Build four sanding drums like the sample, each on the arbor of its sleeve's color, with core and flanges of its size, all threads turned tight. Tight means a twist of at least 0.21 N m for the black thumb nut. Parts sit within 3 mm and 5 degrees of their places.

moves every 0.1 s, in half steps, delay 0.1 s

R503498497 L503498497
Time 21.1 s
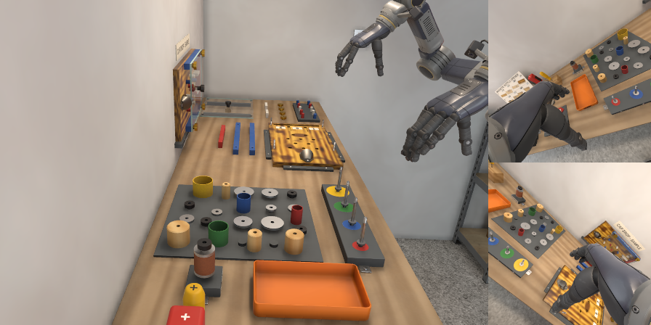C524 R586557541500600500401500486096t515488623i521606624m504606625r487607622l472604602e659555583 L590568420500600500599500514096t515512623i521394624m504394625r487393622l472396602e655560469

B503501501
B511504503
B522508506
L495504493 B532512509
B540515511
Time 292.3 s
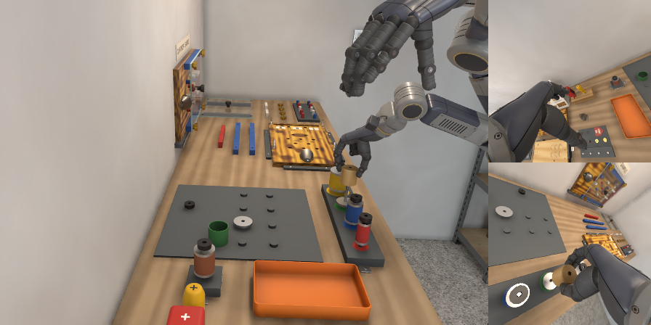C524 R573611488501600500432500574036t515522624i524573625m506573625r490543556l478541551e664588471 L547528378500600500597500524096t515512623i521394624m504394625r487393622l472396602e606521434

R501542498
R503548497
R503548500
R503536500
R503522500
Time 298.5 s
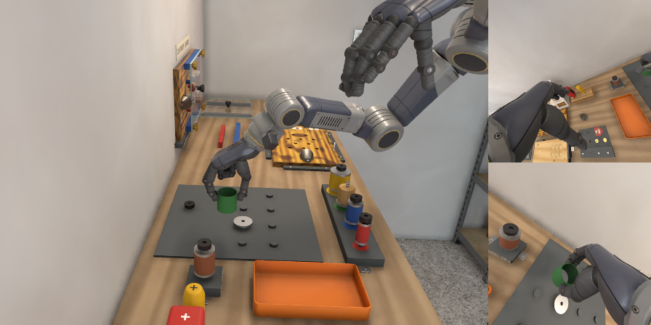C524 R496611453499600500400499508040t515520624i524575625m507575625r490540559l479539553e589582489 L547528378500600500597500524096t515512623i521394624m504394625r487393622l472396602e607521434

R601492544501528498500
R601500544501528498500r499501499l500501499
R602502542501528498500
R602502542501526498500
R602502542501526498500r500501499l500501499
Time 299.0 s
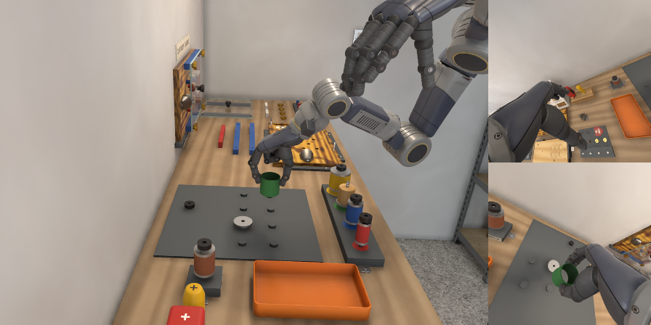C524 R522607465499600500406499534040t515520624i524575625m507575625r490541557l478541552e609592488 L547528378500600500597500524096t515512623i521394624m504394625r487393622l472396602e607521434

R602502542498528499500
R604500544498528499500
R604500544501528498500
R602502542501528498500
R601502541501526498500
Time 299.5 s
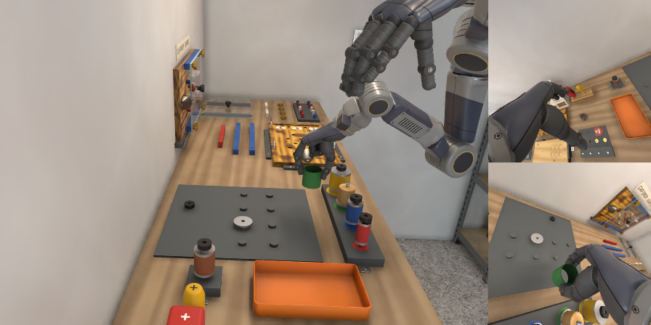C524 R549607477499600499418500557040t515520624i524575625m507575625r490542556l478542551e636596482 L548528378500600500597500524096t515512623i521394624m504394625r487393622l472396602e607521434

R592502539501524498500e595476459
R579500533501522498500
R558500524501516498500
R537500515501508498500
R518502507501504498500
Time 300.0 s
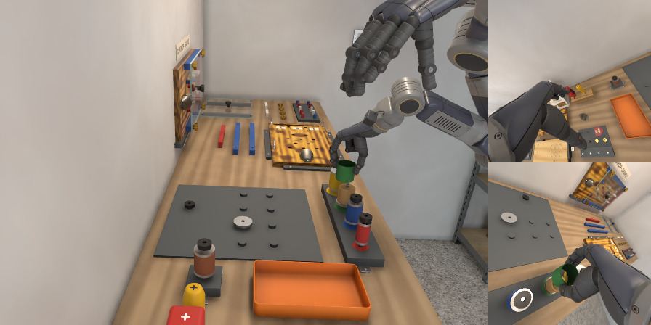C524 R571607487500600500431500573040t515520624i524575625m507575625r490542556l478542551e661590473 L548528378500600500597500524096t515512623i521394624m504394625r487393622l472396602e606521434

hold
hold
hold
R504508493506500499500
R503520487508500499500
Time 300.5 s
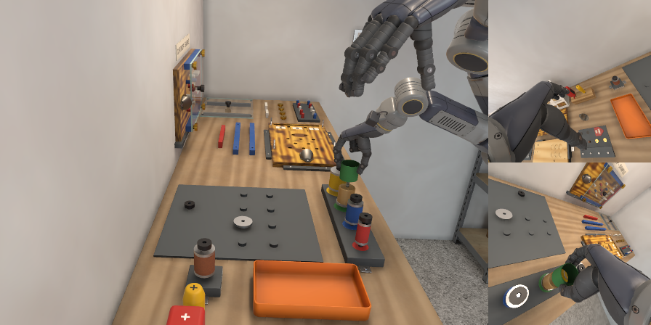C524 R573608488500600500433500574040t515520624i524575625m507575625r490542556l478542551e663589472 L547529378500600500597500524096t515512623i521394624m504394625r487393622l472396602e606521434

R503522487513500497500
R502518491514500499500
R499514494510500500500
R501512498
R504508501
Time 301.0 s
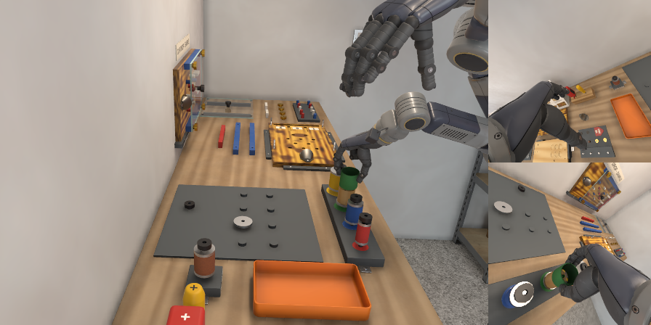C524 R573613486502599510433493574040t515520624i524575625m507575625r490542556l478542551e664588474 L547528378500600500597500524096t515512623i521394624m504394625r487393622l472396602e606521434

R503504503
R503502503
R502502504497500500500
R503504505492500501500
R503504505486500501500
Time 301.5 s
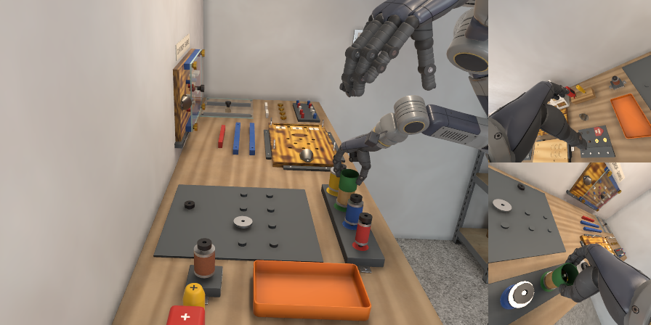C524 R573615487501600510432494574040t515520624i524575625m507575625r490542556l478542551e665588473 L548528378500600500597500524096t515512623i521394624m504394625r487393622l472396602e606521434

R503504505486500501500
R502506504489500501500
R503512503492500501500
R503516500494500501500
R503518500
